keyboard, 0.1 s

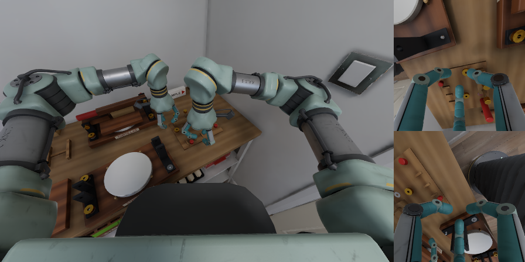R 16 400 299, 0 100 0, -47 0 -88, 28, tips 0 -22 132, 19 11 132, -19 11 132. L -137 436 418, 0 100 0, -74 0 68, 35, tips 0 25 146, 22 -13 147, -22 -12 147. Base. Camera 555, 0 77 64, 100 0 0

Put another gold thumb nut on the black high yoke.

R> x1 L> d23 f7 w13 q7
